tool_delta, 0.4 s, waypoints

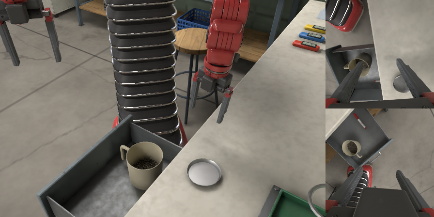R -287 342 586, 0 100 0, -98 0 -18, 80. L 121 550 641, -9 100 2, 80 8 -60, 80. Camera 840, 0 64 77, 100 0 0

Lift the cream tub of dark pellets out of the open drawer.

R500500500500500500500 L449389587489506557464
